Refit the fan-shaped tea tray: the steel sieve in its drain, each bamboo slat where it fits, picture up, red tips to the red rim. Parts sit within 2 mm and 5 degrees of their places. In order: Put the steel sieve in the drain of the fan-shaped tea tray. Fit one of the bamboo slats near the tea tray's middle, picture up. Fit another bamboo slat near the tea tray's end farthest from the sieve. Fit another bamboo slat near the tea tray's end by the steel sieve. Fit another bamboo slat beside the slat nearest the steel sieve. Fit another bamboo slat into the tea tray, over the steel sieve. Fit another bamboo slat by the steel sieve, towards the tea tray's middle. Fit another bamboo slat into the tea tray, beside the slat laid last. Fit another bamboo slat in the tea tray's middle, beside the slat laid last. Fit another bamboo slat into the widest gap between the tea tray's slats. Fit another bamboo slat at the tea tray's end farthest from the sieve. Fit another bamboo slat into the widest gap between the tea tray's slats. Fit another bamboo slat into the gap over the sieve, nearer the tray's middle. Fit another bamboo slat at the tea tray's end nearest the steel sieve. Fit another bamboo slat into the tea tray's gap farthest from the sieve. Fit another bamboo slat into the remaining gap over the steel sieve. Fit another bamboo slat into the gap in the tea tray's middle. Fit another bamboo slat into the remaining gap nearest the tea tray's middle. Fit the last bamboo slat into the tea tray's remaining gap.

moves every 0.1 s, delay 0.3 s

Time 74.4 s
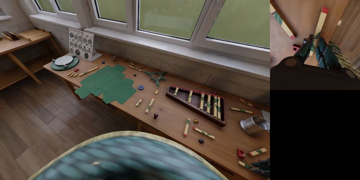C548 R658652257500600500451500413019e643476242 E515549

R500508500501500500500
R499505500
R499503501
hold
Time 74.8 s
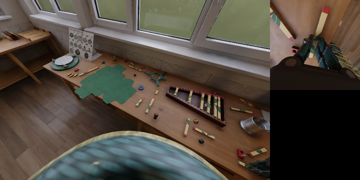C548 R658656257500600500450500413019e644479246 E515549

R500500500500500500491
hold
hold
hold
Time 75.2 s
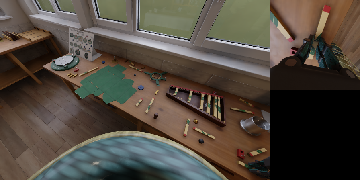C548 R658657257500600501450501413019e646480248 E515549

R499498500500500500494
R499491500
R499482501
R497472505500499500500e482479474
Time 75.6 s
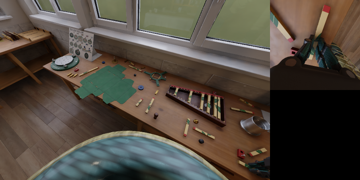C548 R658657257500600501450501413016e646480248 E515549

R495467512500497500500e477477471
R492468526499490500500e478480480
R488474539499483500500e484486491
R486483547500479500500e492494502
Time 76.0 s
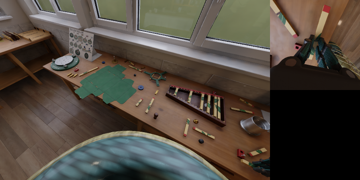C548 R657648259500600501451501413016e641475240 E515549

R485490549501477501500e499500509
R484495550501477501500e504505514
R484498551501478501500e507508518
R484500551501478501500e510511519
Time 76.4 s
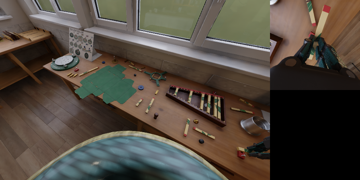C548 R652638276501600500476500403016e633468237 E515549

R484501551500477501500e512513519
R484501550501477500500e511514520
R484501551501478500500e512515520
R484501551501478501500e513517521
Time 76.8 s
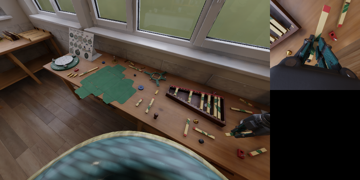C548 R644637298500600499511499401016e635471245 E515549

R484501551501477501500e512518522
R484501551501477501500e512519523
R483501551501478501500e511520524
R484501549501479501500e509520525
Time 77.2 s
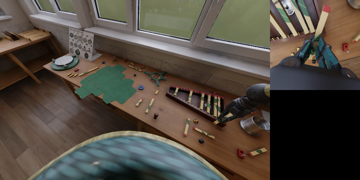C548 R637637321500600499544499410016e639477256 E515549

R485501547501479501500e508520525
R487501542501481501500e506519523
R489502536501484500500e504517521
R491505527501488500500
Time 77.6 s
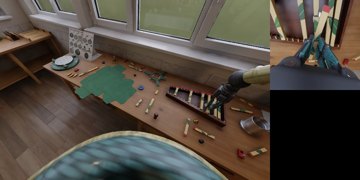C548 R629637345500600500574500433016e643487270 E515549

R493507520500491500500
R496508512500494500500
R498508505501496500500
R499509501
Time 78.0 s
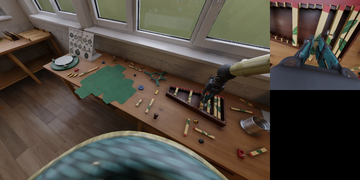C548 R625638357500600500585500447016e644492277 E515549

R500508500
R500505500
hold
hold
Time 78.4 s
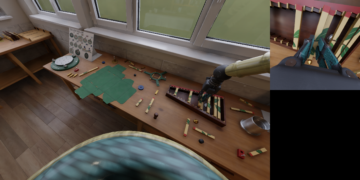C548 R624643359500600500588500452016e644496282 E515549

hold
hold
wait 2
R499502500500499500500
R498505500
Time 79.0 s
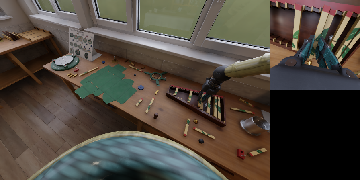C548 R624643359500600500588500452016e644496282 E515549

R499506500
R500506499
R499504499
R499503500
R499501500
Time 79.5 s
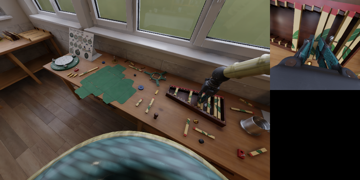C548 R624645359500600500588500452016e644497284 E515549

hold
hold
R500500500500500500510
R500500500500500500503
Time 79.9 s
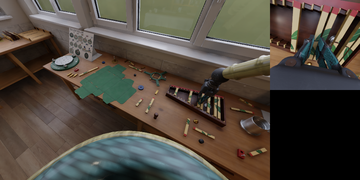C548 R624646359500600500588500452016e643497284 E515549

R500499500
R497492500e502498494
R492485500
R480484498
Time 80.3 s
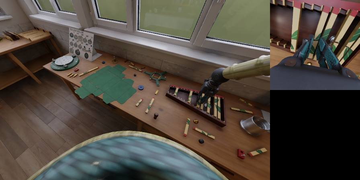C548 R624646359500600500588500452019e643497284 E515549

R466488498
R455494498e476486515
R448498497e472488520
R446500496e468488522
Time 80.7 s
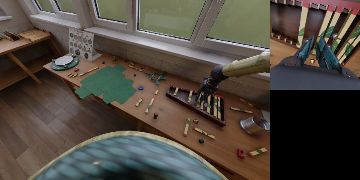C548 R617641359500600501588500452019e642494283 E515549

R446500497e465488522
R446499497e464489521
R446499497e464491520
R447500497500499501500e463492519
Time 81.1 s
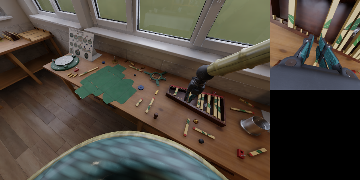C548 R595640357501600500588500452019e628487291 E515549

R446500497e461493519
R446499497e461494518
R446499497e461495516
R447500497e461497515
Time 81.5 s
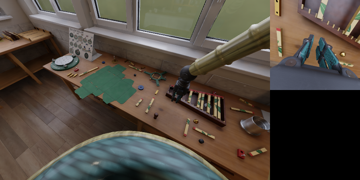C548 R571640355500600500588500453019e610483300 E515549

R450501498e462499514
R456504498e465501513
R463508498e469504513
R472512498e474506514
